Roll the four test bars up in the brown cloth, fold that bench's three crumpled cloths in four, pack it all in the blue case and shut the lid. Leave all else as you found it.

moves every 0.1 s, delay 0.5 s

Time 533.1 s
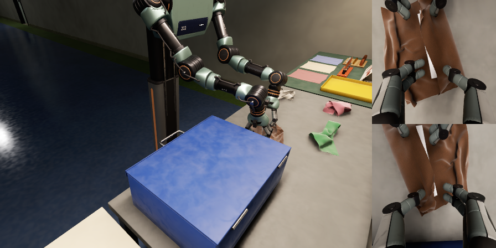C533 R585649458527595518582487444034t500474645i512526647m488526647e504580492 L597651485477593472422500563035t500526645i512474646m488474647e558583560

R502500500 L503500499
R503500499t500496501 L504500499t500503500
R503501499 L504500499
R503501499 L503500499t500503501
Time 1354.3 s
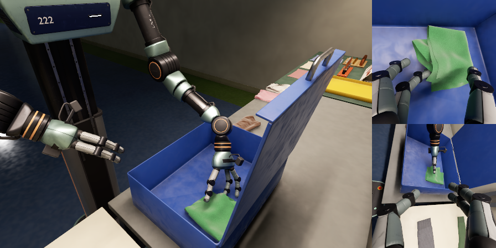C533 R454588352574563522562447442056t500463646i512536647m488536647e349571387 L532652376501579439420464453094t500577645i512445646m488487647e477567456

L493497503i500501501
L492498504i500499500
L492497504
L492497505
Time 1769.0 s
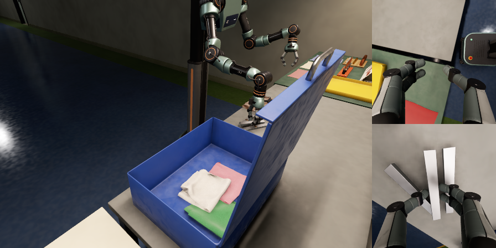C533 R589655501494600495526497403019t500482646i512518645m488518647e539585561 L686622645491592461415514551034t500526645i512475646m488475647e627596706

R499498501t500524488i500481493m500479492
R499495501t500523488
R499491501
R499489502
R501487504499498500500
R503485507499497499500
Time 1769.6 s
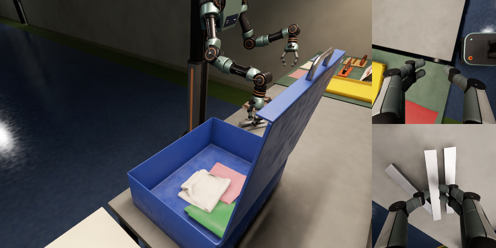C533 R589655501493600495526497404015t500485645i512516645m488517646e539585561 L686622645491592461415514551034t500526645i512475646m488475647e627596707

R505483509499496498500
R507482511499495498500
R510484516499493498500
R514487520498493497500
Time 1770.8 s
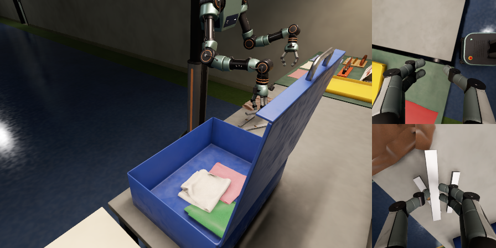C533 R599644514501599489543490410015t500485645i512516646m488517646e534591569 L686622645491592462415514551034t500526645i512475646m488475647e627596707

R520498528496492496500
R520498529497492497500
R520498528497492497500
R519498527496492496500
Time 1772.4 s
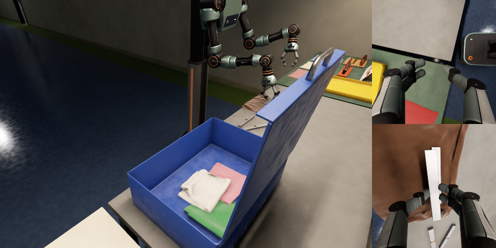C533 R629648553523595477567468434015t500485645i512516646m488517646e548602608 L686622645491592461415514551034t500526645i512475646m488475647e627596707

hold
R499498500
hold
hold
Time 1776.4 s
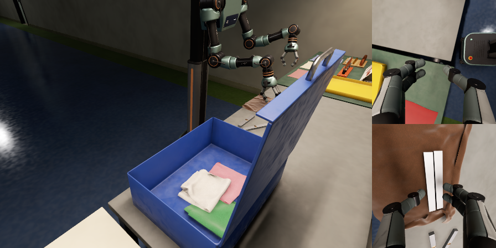C533 R629647553520596482568473432034t500474646i512525647m488525646e551601603 L686622645491592461415514551034t500526645i512475646m488475647e627596707

hold
hold
R500500501
hold
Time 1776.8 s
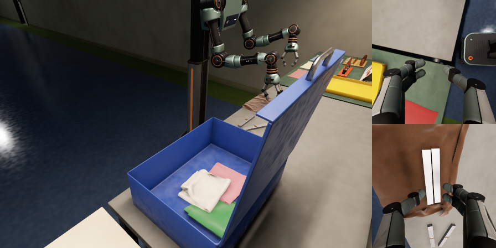C533 R629644552515598485570479431034t500474646i512525647m488525646e553600601 L686622645491592461415514551034t500526645i512475646m488475647e627596707

hold
hold
R488497490502500502500
R477496479503499503500
R472496473503499503500
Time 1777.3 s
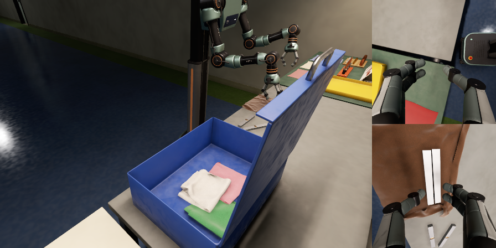C533 R629644552515598485570479431034t500474646i512525647m488525646e553600601 L686622645491592461415514551034t500526645i512475646m488475647e627596707

R471496473504499504500
R471496474504500504500
R472496475504500503500
R472497476503499503500
R474498476503499503500
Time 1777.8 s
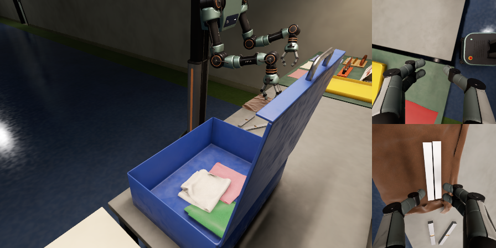C533 R624643547512599488571483431034t500474646i512525647m488525646e548599592 L686622645491592461415514551034t500526645i512475646m488475647e627596707

R476502478
R477503479501500501500
R477505481501500501500
R478505481
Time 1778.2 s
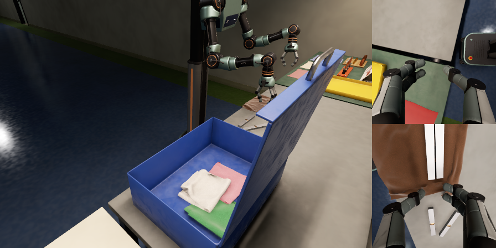C533 R612642536507600493572490431034t500474646i512525647m488525646e539596579 L686622645491592461415514551034t500526645i512475646m488475647e627596707

R478505481500500501500
R477505481500500501500
R477505482501500501500
R477505481
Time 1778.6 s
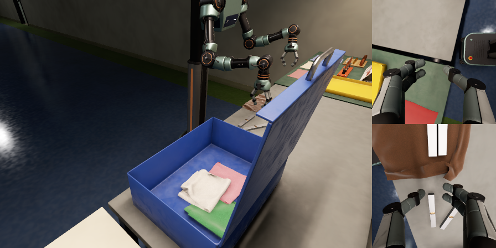C533 R602643526504600496573494431034t500474646i512525647m488525646e532592571 L686622645491592461415514551034t500526645i512475646m488475647e627596707

R478504481501500501500
R480504482
R487502489
hold
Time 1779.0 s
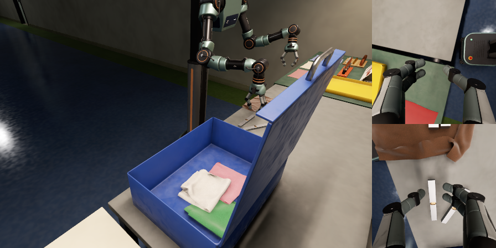C533 R593646518503600497573496431034t500474646i512525647m488525646e525588566 L686622645491592461415514551034t500526645i512475646m488475647e627596707

hold
hold
hold
hold
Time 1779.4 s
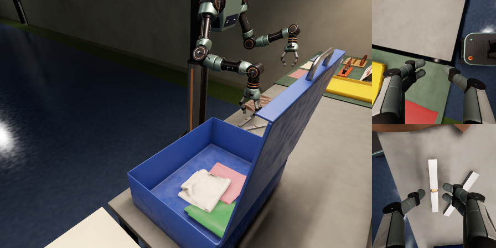C533 R584649510502600498573497431034t500474646i512525647m488525646e521585562 L686622645491592461415514551034t500526645i512475646m488475647e627596707

hold
hold
R499504502
R499510501
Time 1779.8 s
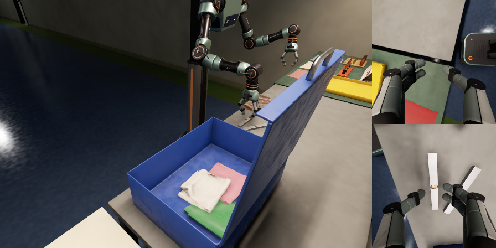C533 R584649510502600498573497431034t500474646i512525647m488525646e521585562 L686622645491592461415514551034t500526645i512475646m488475647e627596707

R499512501
R500511500
R500509500
R500507501
R499505501
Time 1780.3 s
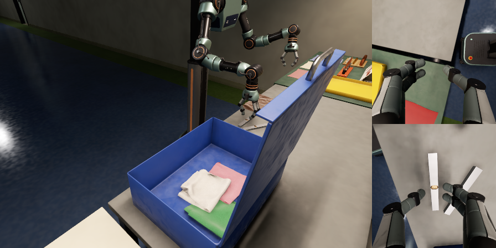C533 R583651510502600498573497431034t500474646i512525647m488525646e522585562 L686622645491592461415514551034t500526645i512475646m488475647e627596707

R499504501
R499502501
hold
hold
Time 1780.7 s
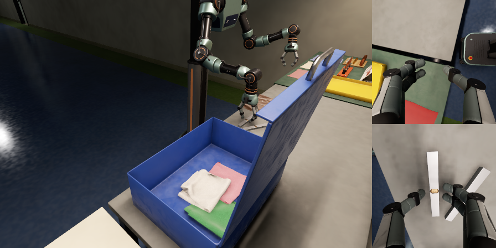C533 R584655509502600498573497431034t500474646i512525647m488525646e524586563 L686622645491592461415514551034t500526645i512475646m488475647e627596707

Rt500505500i500496500m500496500
Ri500495500
Rt500506500i500495500m500496500
Rt500506500i500495500m500496500
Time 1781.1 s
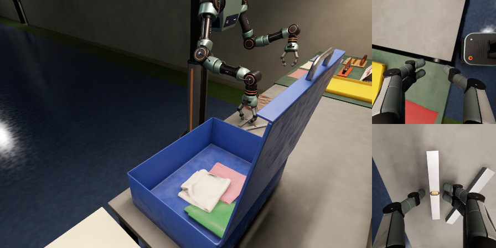C533 R584657509502600498573497431034t500474646i512525647m488525646e524587564 L686622645491592461415514551034t500526645i512475646m488475647e627596707

Rt500506500i500495500m500496500
Rt500506500i500495500m500496500
Rt500506500i500499500m500496500
Rt500505498i500496498m500497499
Rt500514493i500488495m500490496
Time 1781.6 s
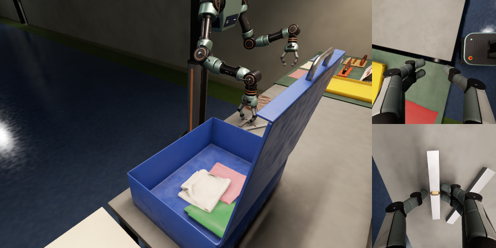C533 R583657509502600498573497431023t500480646i512520647m488521646e524587564 L686622645491592461415514551034t500526645i512475646m488475647e627596707

Rt500522488i500480492m500482493
Rt500525486i500478491m500480491
Rt500524487m500480492
hold
Rm500481492
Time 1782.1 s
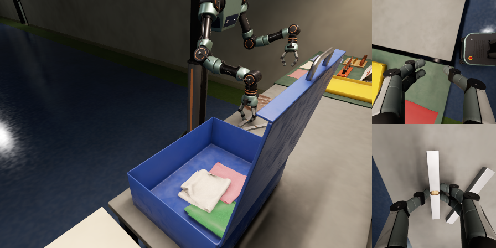C533 R583657509502600498573497431017t500484646i512518647m488518647e524587564 L686622645491592461415514551034t500526645i512475646m488475647e627596707

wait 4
R500498500
hold
hold
hold
R499494502
R499490502
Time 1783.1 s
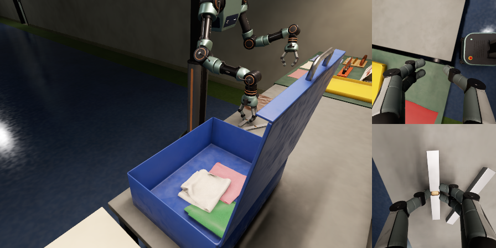C533 R583657509502600498573497431014t500486645i512517646m488517646e524587564 L686622645491592461415514551034t500526645i512475646m488475647e627596707

R500488502
R502487503
R505484506
R509482508
R512481510
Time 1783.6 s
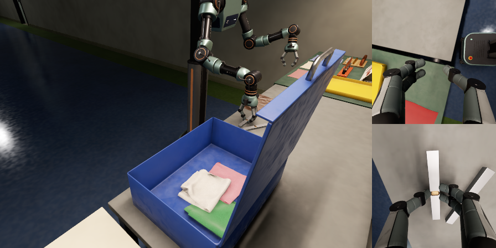C533 R583656509502600498573497431014t500486645i512517646m488517646e523586563 L686622645491592462415514551034t500526645i512475646m488475647e627596707

R514482512
R517484515
R519488518
R522493520
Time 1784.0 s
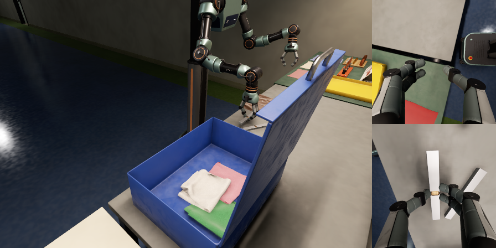C533 R585651511502600498573497431014t500486645i512517646m488517646e523586563 L686622645491592462415514551034t500526645i512475646m488475647e627596707

R525496521500501500500
R526497522
R526497522
R526497522
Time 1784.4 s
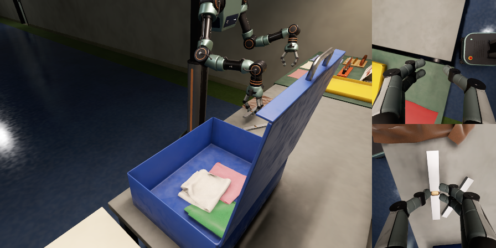C533 R590645515502600498573497431014t500486645i512517646m488517646e525587564 L686622645491592462415514551034t500526645i512475646m488475647e627596707

R525498522500501500500
R526498523
R526498523
R526497522
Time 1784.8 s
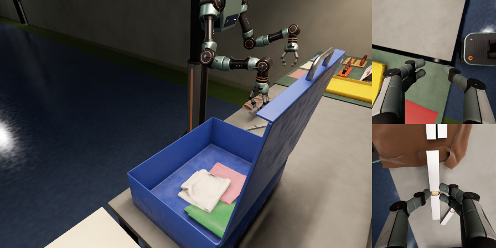C533 R602644524502600498572497431014t500486645i512517646m488517646e537592571 L686622645491592462415514551034t500526645i512475646m488475647e627596707

R526497522
R525498521
R524499520
R520501518500501500500
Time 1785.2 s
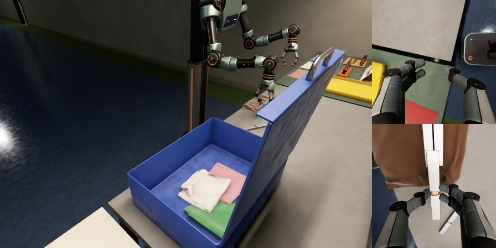C533 R613644533502600498572498430014t500486645i512517646m488517646e547595579 L686622645491592462415514551034t500526645i512475646m488475647e627596707

R516504515
R513507512
R511507510
R508507509
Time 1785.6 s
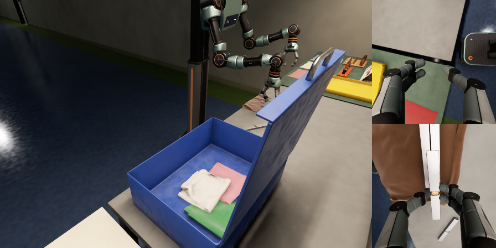C533 R624644542502600498572498430014t500486645i512517646m488517646e557595586 L686622645491592461415514551034t500526645i512475646m488475647e627596707

R507507508
R504506505
R501505502
R499505501
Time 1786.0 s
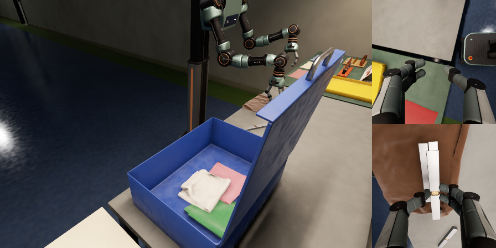C533 R631646548501600498571498430014t500486645i512517646m488517646e563594591 L686622645491592461415514551034t500526645i512475646m488475647e627596707

R499505501
R499505501
R499504500
R499502501
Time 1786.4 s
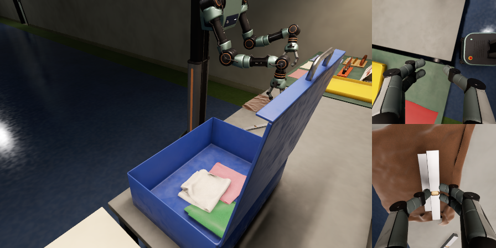C533 R634650550501600498571498430014t500486645i512517646m488517646e564594592 L686622645491592461415514551034t500526645i512475646m488475647e627596707

hold
hold
R499498500
R499499500t500518492i500484494m500485494
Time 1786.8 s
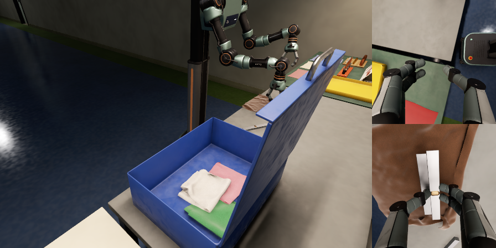C533 R634653550502600498571498430014t500486645i512517646m488517646e564594592 L686622645491592461415514551034t500526645i512475646m488475647e627596707

Rt500506498i500494499m500495499
Rt500499500i500501500m500501500
R499497501t500498500i500502500m500502500
Rt500497500i500503500m500503500
Rt500497500i500504500m500504500
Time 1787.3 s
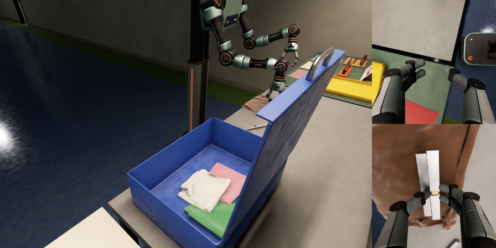C533 R634653550502600498571498430014t500486645i512517646m488517646e564594592 L686622645491592461415514551034t500526645i512475646m488475647e627596707

Rt500491500i500506500m500507500
Ri500504500m500504500
Ri500503500
Rt500498500
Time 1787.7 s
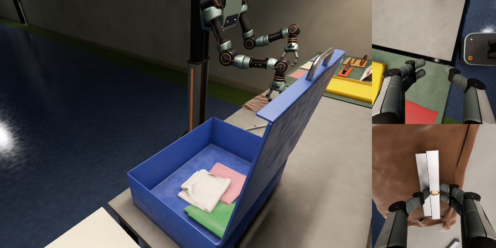C533 R634653550502600498571498430020t500483645i512519647m488520646e564594592 L686622645491592461415514551034t500526645i512475646m488475647e627596707

hold
hold
R499498500
R499497500
